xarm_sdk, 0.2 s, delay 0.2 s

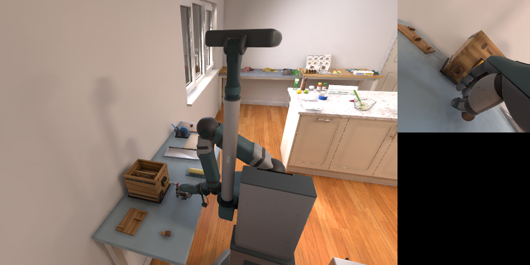R 39 456 39, -1 52 -85, -1 85 52, 15, tips 15 32 124, 22 62 125, 4 61 125. Base. Camera -625 91 908, 81 29 -51, 31 -95 -4
arm.set_servo_cartesian([38.6, 455.8, 38.7, 148.7, 0.1, -179.2])
arm.set_gripper_position(130)
arm.move_thumb(15.4, 31.8, 124.3)
arm.move_index(21.6, 61.7, 125.2)
arm.move_middle(4.2, 61.3, 125.0)
base.move(0.0, 0.0, 0.0)

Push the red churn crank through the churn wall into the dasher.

arm.set_servo_cartesian([38.7, 464.9, 39.1, 148.7, 0.1, -179.0])
arm.set_gripper_position(134)
arm.move_thumb(15.2, 31.5, 124.4)
arm.move_index(21.5, 61.0, 125.4)
arm.move_middle(4.2, 62.3, 126.0)
